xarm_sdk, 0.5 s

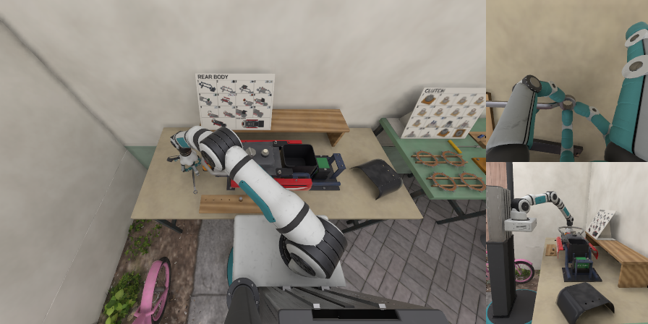R 527 495 52, 0 0 -100, 79 -61 0, 20, tips 0 -19 133, 112 -36 129, 11 15 133, -9 14 132, -57 -19 147. Base. Head 0 57. Camera 13 191 905, 54 0 -84, 0 -100 0
arm.set_servo_cartesian([527.2, 495.2, 52.2, -179.9, -0.1, 52.2])
arm.set_gripper_position(109)
arm.move_thumb(0.0, -18.8, 133.0)
arm.move_index(111.6, -35.9, 129.4)
arm.move_middle(11.4, 15.3, 132.6)
arm.move_ring(-9.2, 13.6, 131.8)
arm.move_little(-56.5, -18.6, 147.0)
base.move(0.0, 0.0, 0.0)
head.move(0.1, 57.0)

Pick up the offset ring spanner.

arm.set_servo_cartesian([537.1, 475.7, 182.1, -179.9, 0.1, 50.3])
arm.set_gripper_position(31)
arm.move_thumb(0.0, 0.2, 116.8)
arm.move_index(111.7, -35.8, 129.3)
arm.move_middle(1.0, -0.4, 118.6)
arm.move_ring(-1.3, 0.7, 120.7)
arm.move_little(-56.5, -18.2, 147.3)
base.move(-0.1, 0.1, 0.0)
